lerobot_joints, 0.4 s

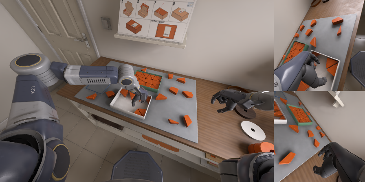R joints 103 83 -76 116 88 -69 3, 384 -379 171, 0 0 -100, 98 18 0, 21, tips 15 21 124, 15 72 126, 6 44 74, -10 40 66, -22 39 59. L joints 28 97 -96 105 86 -63 26, 408 23 107, -17 22 -96, -58 76 28, 32, tips 15 -14 124, 15 -79 126, 7 -43 74, -10 -40 66, -22 -39 60. Torso joints 571. Base. Head 5 50. Camera 110 5 578, 64 6 -77, 9 -100 0
{"right_j1.pos": 102.9, "right_j2.pos": 82.5, "right_j3.pos": -76.0, "right_j4.pos": 116.5, "right_j5.pos": 87.8, "right_j6.pos": -68.8, "right_j7.pos": 2.5, "right_grip.pos": 22, "right_thumb_x.pos": 15.2, "right_thumb_y.pos": 21.4, "right_thumb_z.pos": 124.1, "right_index_x.pos": 15.5, "right_index_y.pos": 72.2, "right_index_z.pos": 125.7, "right_middle_x.pos": 6.1, "right_middle_y.pos": 43.6, "right_middle_z.pos": 74.3, "right_ring_x.pos": -9.7, "right_ring_y.pos": 40.0, "right_ring_z.pos": 66.1, "right_little_x.pos": -21.6, "right_little_y.pos": 38.9, "right_little_z.pos": 59.3, "left_j1.pos": 28.0, "left_j2.pos": 97.3, "left_j3.pos": -96.4, "left_j4.pos": 104.7, "left_j5.pos": 86.1, "left_j6.pos": -63.0, "left_j7.pos": 26.3, "left_grip.pos": 33, "left_thumb_x.pos": 15.3, "left_thumb_y.pos": -14.3, "left_thumb_z.pos": 124.4, "left_index_x.pos": 15.3, "left_index_y.pos": -79.2, "left_index_z.pos": 125.7, "left_middle_x.pos": 6.6, "left_middle_y.pos": -43.4, "left_middle_z.pos": 73.8, "left_ring_x.pos": -9.7, "left_ring_y.pos": -40.0, "left_ring_z.pos": 66.1, "left_little_x.pos": -21.5, "left_little_y.pos": -38.8, "left_little_z.pos": 59.5, "t1.pos": 570.9, "forward.pos": 0.0, "left.pos": 0.0, "turn_left.pos": 0.0, "pan.pos": 4.9, "tilt.pos": 50.0}

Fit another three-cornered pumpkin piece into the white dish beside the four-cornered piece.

{"right_j1.pos": 102.9, "right_j2.pos": 82.5, "right_j3.pos": -76.0, "right_j4.pos": 116.5, "right_j5.pos": 87.8, "right_j6.pos": -68.8, "right_j7.pos": 2.6, "right_grip.pos": 22, "right_thumb_x.pos": 15.3, "right_thumb_y.pos": 21.3, "right_thumb_z.pos": 124.1, "right_index_x.pos": 15.4, "right_index_y.pos": 72.8, "right_index_z.pos": 124.9, "right_middle_x.pos": 6.0, "right_middle_y.pos": 43.1, "right_middle_z.pos": 74.4, "right_ring_x.pos": -9.8, "right_ring_y.pos": 40.0, "right_ring_z.pos": 65.9, "right_little_x.pos": -21.3, "right_little_y.pos": 39.0, "right_little_z.pos": 58.9, "left_j1.pos": 28.2, "left_j2.pos": 98.7, "left_j3.pos": -93.8, "left_j4.pos": 104.6, "left_j5.pos": 88.4, "left_j6.pos": -65.1, "left_j7.pos": 25.6, "left_grip.pos": 34, "left_thumb_x.pos": 15.1, "left_thumb_y.pos": -14.3, "left_thumb_z.pos": 124.4, "left_index_x.pos": 15.3, "left_index_y.pos": -79.3, "left_index_z.pos": 125.7, "left_middle_x.pos": 6.6, "left_middle_y.pos": -43.4, "left_middle_z.pos": 74.0, "left_ring_x.pos": -9.8, "left_ring_y.pos": -40.6, "left_ring_z.pos": 65.3, "left_little_x.pos": -21.0, "left_little_y.pos": -38.8, "left_little_z.pos": 59.6, "t1.pos": 570.9, "forward.pos": 0.0, "left.pos": 0.0, "turn_left.pos": 0.0, "pan.pos": 4.9, "tilt.pos": 50.0}
